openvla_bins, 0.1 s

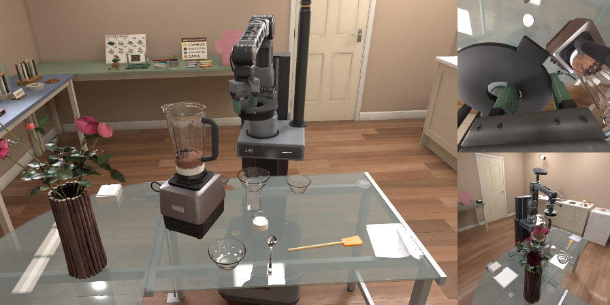R 58 -161 1298, 4 89 45, -88 24 -40, 54. Base. Camera 927, -3 -89 -45

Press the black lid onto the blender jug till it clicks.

113 121 125 128 132 131 120 128 128 128
